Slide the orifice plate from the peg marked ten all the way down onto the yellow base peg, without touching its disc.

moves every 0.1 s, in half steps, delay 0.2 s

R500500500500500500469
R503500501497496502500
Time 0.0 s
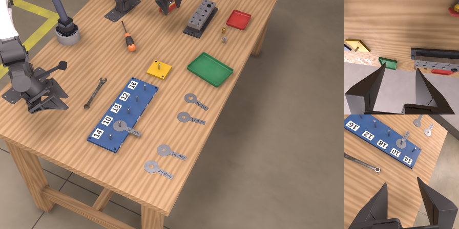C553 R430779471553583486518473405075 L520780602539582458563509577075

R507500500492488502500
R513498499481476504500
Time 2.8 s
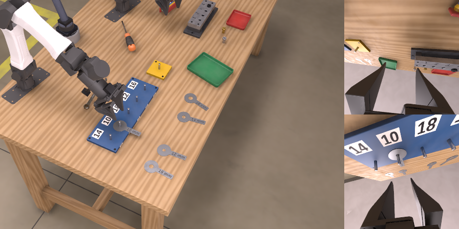C553 R475789465564571470547494588044 L520780602539582458563509577075

hold
hold
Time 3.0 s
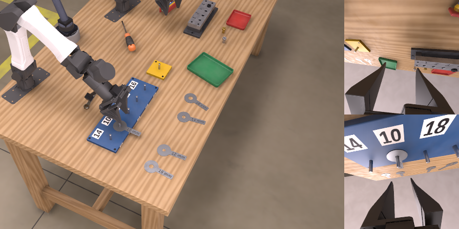C553 R478792465565570471542499591044 L520780602539582458563509577075

hold
hold
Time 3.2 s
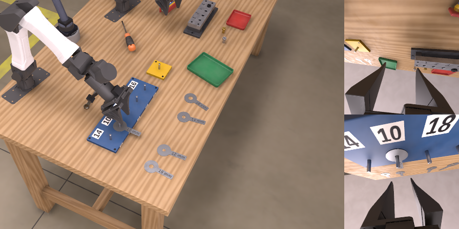C553 R479792464565569469542500591044 L520780602539582458563509577075

R503510501501500502500
R508516498
R515522494504500502500
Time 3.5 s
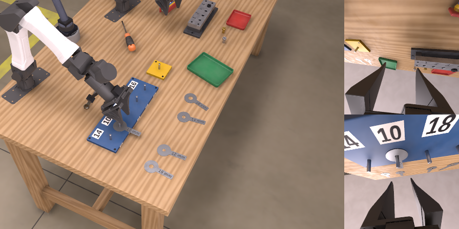C553 R479792464565569470542500591044 L520780602539582458563509577075

R520526491504502502500
R526530489505502501500
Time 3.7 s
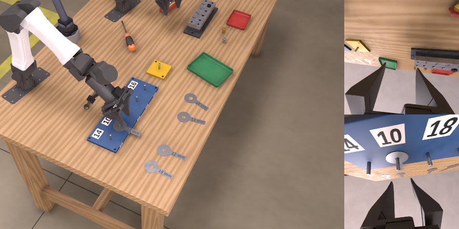C553 R479794464564570470543499590044 L520780602539582458563509577075

R525532488506502503500
R525530488
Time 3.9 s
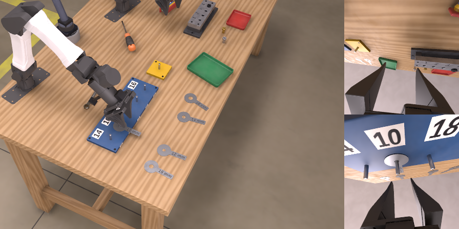C553 R481797463563572471543499590044 L520780602539582458563509577075

R521528488504502502500
R517528490
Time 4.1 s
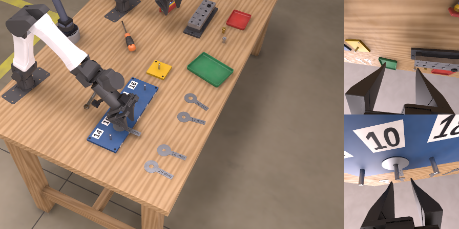C553 R483800462562573472544497590044 L520780602539582458563509577075

R517526493
R512522493
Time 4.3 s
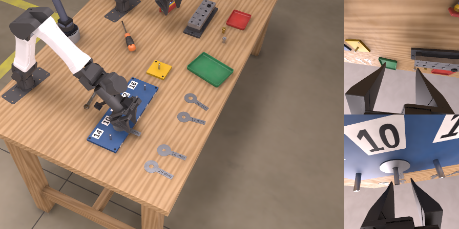C553 R485802461562574472544497590044 L520780602539582458563509577075

R509516492
hold
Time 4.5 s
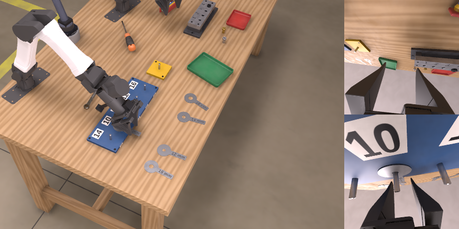C553 R486805461561574472544497590044 L520780602539582458563509577075

hold
hold
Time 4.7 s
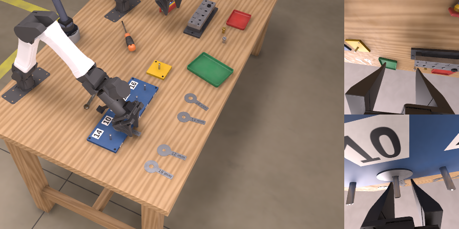C553 R487807461561574473544497590044 L520780602539582458563509577075

R505500497501502497460
R505500497501502497460
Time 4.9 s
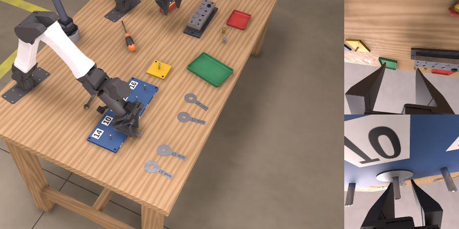C553 R487807460561574472544497590044 L520780602539582458563509577075

R504500500499500498469
R503502501500500500500
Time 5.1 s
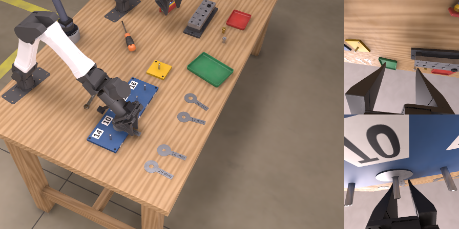C553 R487806460562574472545497589020 L520780602539582458563509577075

hold
hold
